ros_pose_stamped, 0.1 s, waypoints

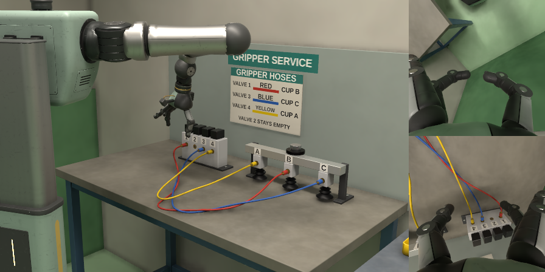R 415 -295 207, 14 18 -97, 41 88 22, 89, tips 0 -54 145, 23 101 130, 0 52 147, -23 101 130. L 382 400 232, 9 -9 -99, -40 91 -12, 21, tips 0 20 129, 23 -101 130, 0 -19 131, -23 -103 129. Base. Camera -1256 -940 645, 92 30 -25, 31 -95 0
right_pose: {position: {x: 0.4153, y: -0.2947, z: 0.2074}, orientation: {x: 0.217, y: 0.969, z: 0.105, w: 0.046}}
right_gripper: {position: 0.0890}
right_thumb: {thumb_x: 0.0000, thumb_y: -0.0543, thumb_z: 0.1452}
right_index: {index_x: 0.0230, index_y: 0.1014, index_z: 0.1303}
right_middle: {middle_x: 0.0000, middle_y: 0.0524, middle_z: 0.1466}
right_ring: {ring_x: -0.0230, ring_y: 0.1012, ring_z: 0.1305}
left_pose: {position: {x: 0.3823, y: 0.4003, z: 0.2321}, orientation: {x: -0.206, y: 0.976, z: -0.051, w: 0.038}}
left_gripper: {position: 0.0210}
left_thumb: {thumb_x: 0.0000, thumb_y: 0.0200, thumb_z: 0.1286}
left_index: {index_x: 0.0230, index_y: -0.1014, index_z: 0.1303}
left_middle: {middle_x: 0.0000, middle_y: -0.0187, middle_z: 0.1306}
left_ring: {ring_x: -0.0230, ring_y: -0.1026, ring_z: 0.1290}
base: {forward: 0.0000, left: 0.0000, turn_left: 0.000}

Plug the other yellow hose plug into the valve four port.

finished: true
